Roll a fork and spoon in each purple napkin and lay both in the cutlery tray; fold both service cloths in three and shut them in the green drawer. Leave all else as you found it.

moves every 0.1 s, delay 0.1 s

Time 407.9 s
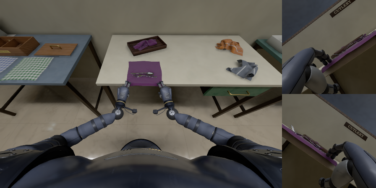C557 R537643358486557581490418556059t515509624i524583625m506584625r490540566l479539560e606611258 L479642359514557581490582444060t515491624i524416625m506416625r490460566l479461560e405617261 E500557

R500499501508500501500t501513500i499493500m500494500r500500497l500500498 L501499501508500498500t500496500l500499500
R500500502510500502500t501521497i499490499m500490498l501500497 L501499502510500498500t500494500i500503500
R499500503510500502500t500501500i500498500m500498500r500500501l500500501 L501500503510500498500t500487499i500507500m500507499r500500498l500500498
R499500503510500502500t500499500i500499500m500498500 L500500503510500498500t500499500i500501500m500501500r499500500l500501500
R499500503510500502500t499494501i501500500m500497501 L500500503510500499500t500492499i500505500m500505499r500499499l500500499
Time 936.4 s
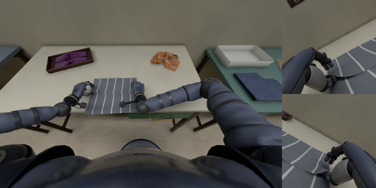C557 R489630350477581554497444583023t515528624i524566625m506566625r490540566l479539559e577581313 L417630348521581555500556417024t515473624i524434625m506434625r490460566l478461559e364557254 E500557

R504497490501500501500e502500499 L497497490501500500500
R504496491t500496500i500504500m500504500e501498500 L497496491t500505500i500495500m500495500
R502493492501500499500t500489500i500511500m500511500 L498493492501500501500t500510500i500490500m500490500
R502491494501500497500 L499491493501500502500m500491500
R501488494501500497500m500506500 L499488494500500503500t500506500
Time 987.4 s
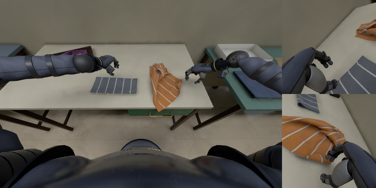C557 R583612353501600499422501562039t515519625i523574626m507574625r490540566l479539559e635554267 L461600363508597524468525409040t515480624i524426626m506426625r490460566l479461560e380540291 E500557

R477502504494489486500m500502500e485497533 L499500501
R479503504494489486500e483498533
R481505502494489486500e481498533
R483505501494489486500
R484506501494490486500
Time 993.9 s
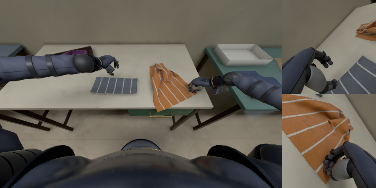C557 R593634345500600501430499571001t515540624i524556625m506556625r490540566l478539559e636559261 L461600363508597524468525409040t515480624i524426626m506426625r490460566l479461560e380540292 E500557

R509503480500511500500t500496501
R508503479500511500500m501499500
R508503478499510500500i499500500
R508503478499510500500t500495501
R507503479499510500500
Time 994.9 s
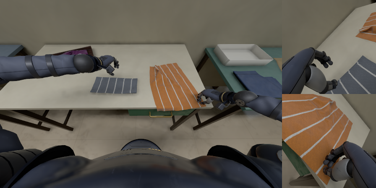C557 R600634324500600500462500593003t515538624i523556625m507556625r490540566l478539559e640547240 L461600363508597524468525409040t515480624i524426626m506426625r490460566l479461560e380540292 E500557

R502503486499506500500
R501502495t501491501i500505500m500505500
R501495500501501501500t501484500i500513500m500513500
R502488501503500501500t501484500i501515500m500514500e500498490
R502484501504500501500t500495499i500508500m500507500
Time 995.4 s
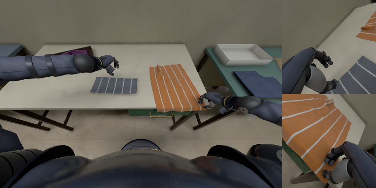C557 R601633319499600502469498595023t515526625i523564625m506565625r490540566l478539559e640544235 L461600363508597524468525409040t515480624i524426626m506426625r490460566l479461560e380540291 E500557

R501482501503500501500t499503499i500501500m501500500
R501483501503500501500t499505500i500498500m500498500
R502485502503500501500i500498500
R501491502502500501500
R500497500
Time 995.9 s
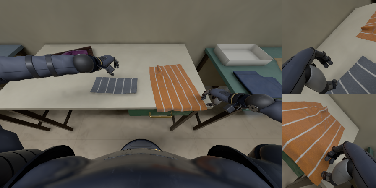C557 R602624321498600508469492595026t515526625i524567625m506567625r490540566l478539559e639541229 L461600363508597524468525409040t515480624i524426626m506426625r490460566l479461560e380540291 E500557

hold
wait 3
B499500500
B492500500
B478500500
L500498497501500500500 B463500500
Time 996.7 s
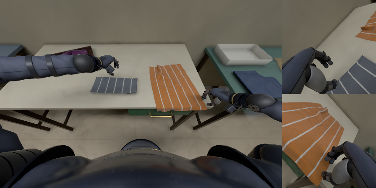C557 R602624320497600508469492595025t515527625i524567625m506567625r490540566l478539559e639541228 L461600362508597524468525408040t515480624i524426626m506426625r490460566l479461560e380540290 E500557

B452500500
B446500500
B446500500
B452500500
B462500500
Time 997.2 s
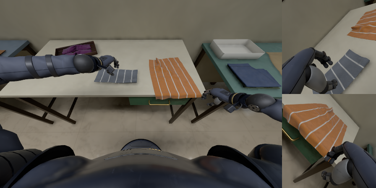C557 R602624321497600508469491595025t515527625i524567625m506567625r490540566l478539559e639541230 L461600363508597525468526409040t515480624i524426626m506426625r490460566l479461560e380540292 E500557

B476500500
B491500500
hold
hold
hold
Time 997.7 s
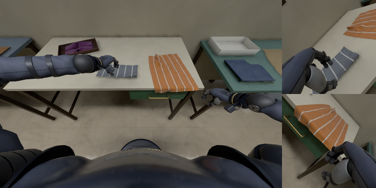C557 R602624321497600508469491595025t515527625i524567625m506567625r490540566l478539559e639541229 L461600363508597525468526409040t515480624i524426626m506426625r490460566l479461560e380540292 E500557

hold
hold
hold
hold
hold
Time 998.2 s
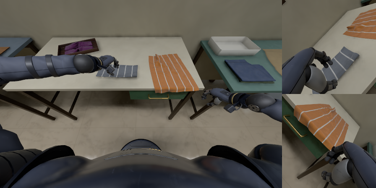C557 R602624321497600508469491595025t515527625i524567625m506567625r490540566l478539559e639541229 L461600363508597525468526409040t515480624i524426626m506426625r490460566l479461560e380540292 E500557

Re500496502
Re500492504
Re500490505
Re500489505
Re499492507
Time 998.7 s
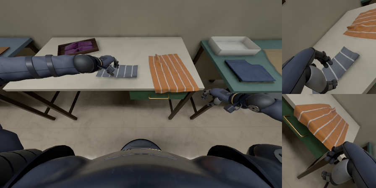C557 R602624321497600508469491595025t515527625i524567625m506567625r490540566l478539559e639538231 L461600363508597525468526409040t515480624i524426626m506426625r490460566l479461560e380540292 E500557

Re499491507
Re499490506
Re499491506
Re499491506
Re499489506
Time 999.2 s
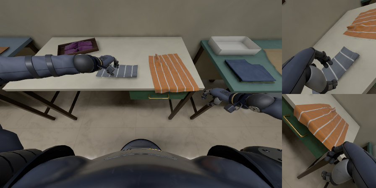C557 R602624321497600508469492595025t515527625i524567625m506567625r490540566l478539559e639533234 L461600363508597525468526409040t515480624i524426626m506426625r490460566l479461560e380540291 E500557

Re498490508
Re498491508
Re498491507
Re498492507
Re498492507
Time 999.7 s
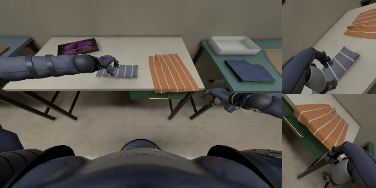C557 R602624321497600508469492595025t515527625i524567625m506567625r490540566l478539559e638527238 L461600363508597525468526409040t515480624i524426626m506426625r490460566l479461560e380540291 E500557

hold
Re498494506
hold
Re498494505
hold
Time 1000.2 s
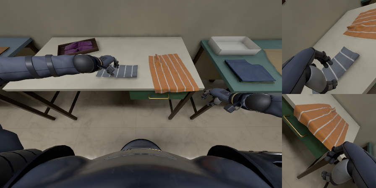C557 R602624321497600508469492595025t515527625i524567625m506567625r490540566l478539559e637524241 L461600363508597525468526409040t515480624i524426626m506426625r490460566l479461560e380540291 E500557

Re498494505
hold
Re498495506
hold
Re498496505
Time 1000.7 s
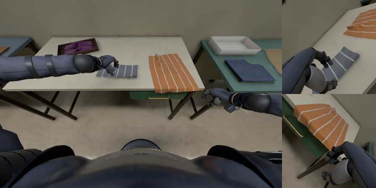C557 R602624321497600508469491595025t515527625i524567625m506567625r490540566l478539559e636521244 L461600363508597525468526409040t515480624i524426626m506426625r490460566l479461560e380540291 E500557

hold
Re498496504
hold
Re498495505
hold
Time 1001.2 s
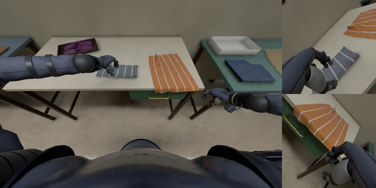C557 R602624321497600508469492595025t515527625i524567625m506567625r490540566l478539559e635519246 L461600363508597524468526409040t515480624i524426626m506426625r490460566l479461560e380540291 E500557

Rt500499500i500501500m500501500e498496504
R501501502504501501500t500491500i500509500m500509500 L513502495502500499500t500505500i500495500m500495500
R501502506511503503500t500488500i500512500m500512500e511527477 L532505487505500498500
R501503509515503504500e512538473 L544507481507500498500
R500504510516503504500e509537478 L545507481507500498500
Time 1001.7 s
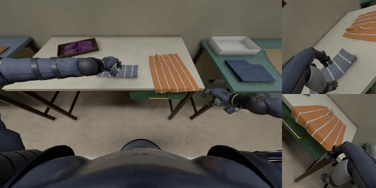C557 R602624322496599516472484594040t515519625i524575625m506575625r490540566l478539559e637523243 L468601360510596528469529410047t515484624i524422626m506422625r490460566l479461560e383542295 E500557

R500505510516503504500e506530486 L543509483507500498500
R498505509516503504500 L541510483508500497500
R498505508516503504500 L540511483508500497500
R499506507517503504500 L539512484508500497500e536525522
R500506505517503504500t500497500i500503500m500503500 L538512485508500497500e537524519
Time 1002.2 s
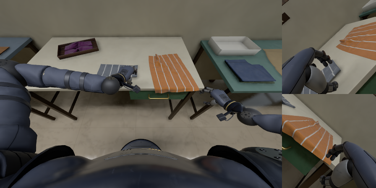C557 R602626328490589545479454586049t515515625i524579625m506579625r490540566l478539559e640539237 L491606351514590541471544415049t515485624i524421626m506421625r490460566l479461560e398554309 E500557

R500506504515503504500 L536513485508500497500e537526515
R500507504514502503500 L532514486508500497500e536526511
R499507504513502502500 L529514488508500497500e534526507
R499507504512502502500 L526515490508500498500t500504500i500497500m500497500e532525504
R500508503511502502500 L524516490509500498500e530525501
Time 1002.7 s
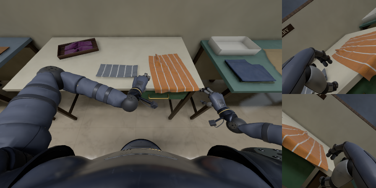C557 R601629332488571569487430570055t515512625i524582625m506582625r490540566l478539559e640551242 L511613343519581555474558423049t515485624i524421626m506421625r490460566l479461560e418568316 E500557

R501508504511502502500 L521517491511499497500e529526498
R500509504511502501500 L519518492513498496500e528530494
R500510503511502501500 L517519493515497496500e525536488
R500509502512502502500 L516520493515497496500e522540482
R500509502512502502500 L516521493515497496500e521539478
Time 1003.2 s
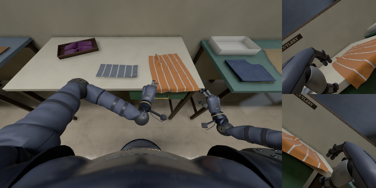C557 R601633335488554583492416553055t515512625i524582625m506582625r490540566l478539559e638564246 L522622339521566572480575437056t514489624i524418626m506418625r490460566l479461560e434585314 E500557

R500510502511502501500 L514522494515497496500e521537476
R500510502511502501500 L512523495515496496500e520534474
R500511502511502502500 L511524495515496496500e521532473
R500511501512502502500 L509525496515497496500e521529472
R501511500512502502500 L506526497515497496500e521526470
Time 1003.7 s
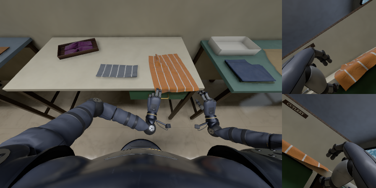C557 R602638336490534594496406533055t515512625i524582625m506582625r490540566l478539559e633579251 L530633337520540589490591461056t514489624i524418626m506418625r490460566l479461560e446605300 E500557

R500509500509501501500 L503521498512498497500e518519475
R500505500504501500500
L499502500
hold
hold
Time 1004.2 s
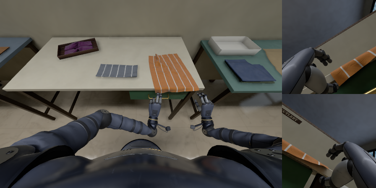C557 R602641336492521597498402521055t515512625i524582625m506582625r490540566l478539559e628588253 L532641336519524595495597476056t514489624i524418626m506418625r490460566l479461560e452613290 E500557

hold
R500498509495500500500 L501501503
R500496517490501499500 L501502505e501503495
R500496520489501499500 L501502506e500505493
R500497519489501499500 L501502506e501504495
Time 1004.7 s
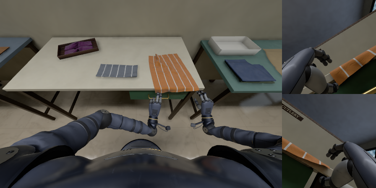C557 R602641340492528596498404528055t515512625i524582625m506582625r490540566l478539559e629585253 L532642337519525595495597476056t514489624i524418626m506418625r490460566l479461560e452613289 E500557

R500496520489501499500 L502502506e502503496
R500496520489501499500 L502502505e502503495
R500496519488501499500 L501502505e502503496
R500497518489501499500 L501502505e502503496
R499501511494501500500 L502502506e503503496
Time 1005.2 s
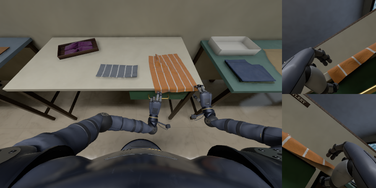C557 R602640351495548587497412548055t515512625i524582625m506582625r490540566l478539559e632578254 L533643340519525595495597476056t514489624i524418626m506418625r490460566l479461560e453615287 E500557

R500506504 L502502506e503503496
R500508501 L502502505e503503496
R500508500 L501502505e503503496
R500505498 L501502505e503502496
R500501495 L501502505e504502496
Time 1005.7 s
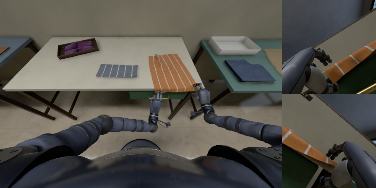C557 R602643354496553585498415553055t515512625i524582625m506582625r490540566l478539559e632579256 L534644343519524595495597476056t514489624i524418626m506418625r490460566l479461560e454617284 E500557

R500501493 L502502506e504502496
R500501493 L502502506e504503496
R500500493m500498500 L501501507e503502497
R500500494 L500500509e502501498
R500498497503500500500 L499500510e502501499
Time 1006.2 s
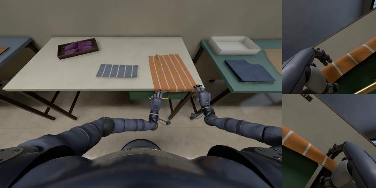C557 R602643351496553585498415553056t515512625i524583625m506584625r490540566l478539559e632578255 L535645347519525595495597476056t514489624i524418626m506418625r490460566l479461560e456618282 E500557

R500496500507500500500i500498501 L499500510e503500500
R500494501509500500500i500499500 L500500510e503499501
R500494502509500501500 L499500510e504499504
R499497504508500501500i500501500m500501500 L499501510
R499500505507500500500i500501500 L500501510m500502500
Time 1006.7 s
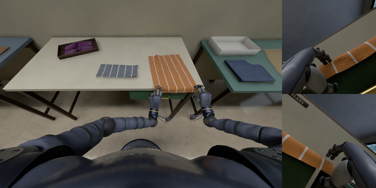C557 R602640351495542591498409542055t515512625i524581625m506582625r490540566l478539559e631581255 L535645352519524595495597476057t514489624i524416626m506416625r490460566l479461560e458617283 E500557

R500501506507500500500 L500497506
R499501506507500501500 L500494503i499502500m500503500
R499500506507500501500 L499492501
R499500505506500500500 L499492500m499500500
R500500503504500500500 L500495500m500499500
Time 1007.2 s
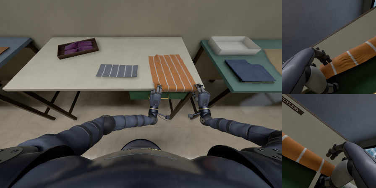C557 R602640353495529595499404529056t515512625i524582625m506582625r490540566l478539559e627588258 L535643355519525595495597476056t514489624i523418626m506418625r490460566l479461560e457616284 E500557

hold
hold
hold
hold
hold
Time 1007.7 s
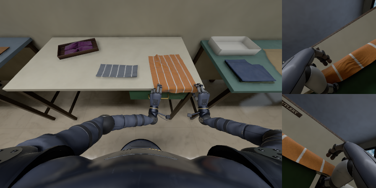C557 R602640354495526596499403526056t515512625i524582625m506583625r490540566l478539559e625589259 L535642355519525595495597476056t514489624i523418626m506418625r490460566l479461560e456616285 E500557

hold
hold
hold
hold
hold
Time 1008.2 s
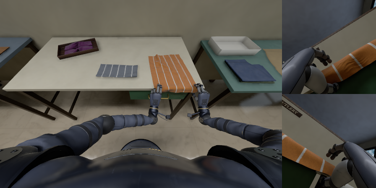C557 R602640354495526596499403526056t515512625i524582625m506583625r490540566l478539559e626589259 L535642355519525595495597476056t514489624i523418626m506418625r490460566l479461560e456616285 E500557

hold
hold
hold
hold
R499498500t500503500i500497500m500497500 L499497499t501497500i500503500m500503500
R499496499t501506500r500500499 L499493499t501493500
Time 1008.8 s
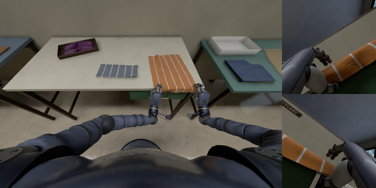C557 R602640354495526596499403526056t515512625i524582625m506583625r490540566l478539559e626589259 L535642355519525595495597476056t514489624i523418626m506418625r490460566l479461560e456616285 E500557

R500496499t500502500 L500491499t500497500
R500496499t500507499i500496500m500496499 L500492498t500493499i500504499m500504499r500500499l500500499
R500496498t500502500m500497500 L500494497t500498500i500503500m500503500r500500501l501500500
R500495497t500507499i500496500m500497500 L500494497t500490499i500504499m500504499r500500499l500500499
R500495497t500508499i500496500m500496500r500500498l501500498 L499495497t500499500i501500500m500501500r500500501l500500501
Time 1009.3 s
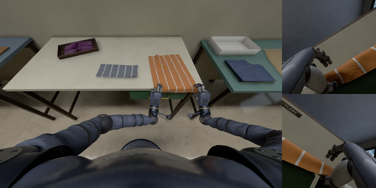C557 R602638354495526596499403526044t515518624i524577625m506577625r490540566l478539559e627588258 L535638354519525595495597476046t515484624i523423625m506423625r490460566l479461559e453616285 E500557

R500496497t500501500m500497500r500500501l501500500 L500496497t500493499i500504499m500504499r500500499l500500499
R500496497t500503500i500497500m500497500r500500501 L500496497t500500501i500502501m500502501r500500501l500500501
R500496498t500497501i500499500 L500496498t500493499i500503500m500503500r500500499l500500499
R500496499l500500501 L500496499t500502501i500500501m500500501r500500501l500500501
R500496499t500499500m500501500 L500496499t499500500i500502500m500502500
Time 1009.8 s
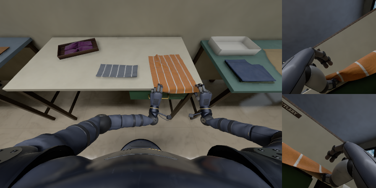C557 R602636352495526596499403526035t515523624i524572625m506573625r490540566l479539559e628586257 L535635352519525595495597476036t515477624i523427625m506427625r490460566l479461559e452616285 E500557

R500496499t500505499i500498500m500499500r500500499l500500499 L500496497t500498500r499500500l501500500
R500496499t500504500i500497500m500497500r499500500l500499500 L499497496t500497500i500504500m500503500
R500498499t500505500m500498500r499500500 L499499496t501495499i500503499m500502499r500500499l500500499
R500501499t501512498i499494499m500494499r500501498l500500498 L500501496t501487497i499507498m500506498r500500497l500500498
Rt500502500i500496500m500496500r501500500l500501500 L500502497t500501500i500501500m500501500r500500501l500500501
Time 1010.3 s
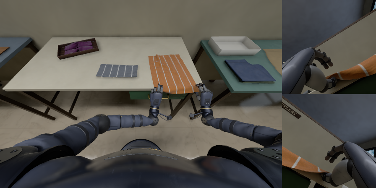C557 R602634352495526596499403526030t515525624i524570625m506571625r490540566l479539560e629584256 L534634351519525595495597476029t515475624i523431625m506430625r490460566l479461559e450616285 E500557

R499502500t500501500i500496500m500496500r500500501l500500501 L500502498t500496499i500503500m500503500r500500499l500500499
R499503499t499498501m500497501 L500502499t499503501i501499501m500501501r500500502l500500501
R500503499t500503500m500499500r500501500l501500500 L500503500t500499501i500503501m500503501
R500503499t500501500i500498500m500498500r500501500 L500503500i500503501m500503501
R500503499t500503500r500500499 L500502499t500498501i500505500m500504500
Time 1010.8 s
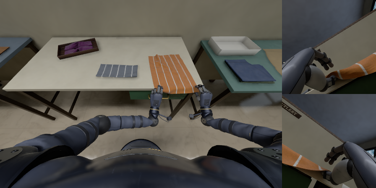C557 R602635351495526596499403526020t515530624i523565625m506565625r490540566l479539560e629585257 L535635350519525595495597476022t515471624i524434625m506434625r490460566l478461559e451617284 E500557

R500502499t501511497i500494499m500494498r500500498l500500498 L500502499t500497501i500506500m500505500
R500502499t500503500i500496500m500496500r500499500l500500501 L500503499t500496500i500506500m500505500
R500502499t499501501i500497501m500497501r500500501l500500501 L499503499t500495500i500505500m500505500
R500502499t499499502i500497501m500498502 L499503499t500496499i500503499m500502499
R499502500t500502501i500495500m500496500 Lt501487496i499506498m500505498r500499498l501500499
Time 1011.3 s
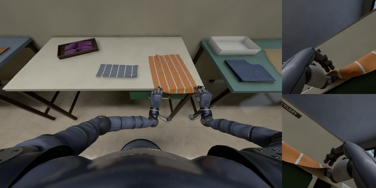C557 R602637351495526596499403526009t515536624i523560625m506560625r490540566l479539560e628586257 L535637349519525595495597476009t515466625i524442626m506441625r490460566l478461559e451617284 E500557

R499502500t500504500i500494500m500494500 L500501500t500496500i500505500m500505500r500499500l501500500
Rt500505500i500494500m500494500 L500501500m500503501
Rt500505500i500494500m500495500 Lt499504501i500505500m500504501r500500501
Rt500505500i500493499m500494500 Li500506499m500505500
Rt500507499m500494499 Li500506499m500506500
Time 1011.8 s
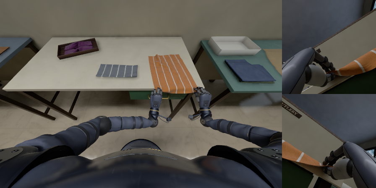C557 R602637351495526596499403526000t515539625i524553626m506553626r490540566l479539560e628587257 L534637349519525595495597476001t515463625i524448626m506446626r490459566l479461559e452617284 E500557

Rt500508499m500494499 Lm500506500
Rt501514495i498494497m500494496r500500499l500500499 Lt501488497i498504498m500504497r500500499
Rt503524490i496489495m499489493r500500497l500500497 Lt503476492i497508497m499509494r500500497l500500498
Rt504532484i494485493m498485490 Lt504467486i496512494m498513491
Rr500500497l501500497 Li496512494r500500497l501500497
